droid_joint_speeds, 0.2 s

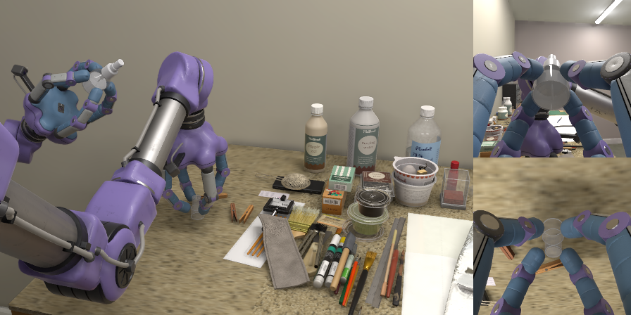R joints 36 -3 77 49 -135 4, 698 -231 40, 12 1 -99, 67 74 9, 34, tips 0 -26 179, 26 0 179, 0 27 179, -26 0 178. L joints 38 -8 49 155 -113 81, 660 -54 288, -10 -82 57, -65 49 58, 33, tips 0 25 178, 27 0 178, 0 -27 179, -26 0 178. Camera -239 -602 601, 87 26 -42, 28 -96 -2

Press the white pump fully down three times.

[0.02, 0.00, 0.03, 0.07, -0.11, 0.08, 0.84, 0.000, 0.005, -0.001, 0.000, 0.000, 0.000, 0.000, 0.000, 0.000, 0.000, 0.000, 0.000, 0.00, 0.00, 0.00, 0.00, 0.00, 0.00, 0.91, 0.000, 0.000, 0.000, 0.000, 0.000, 0.000, 0.000, 0.000, 0.000, 0.000, 0.000, 0.000]
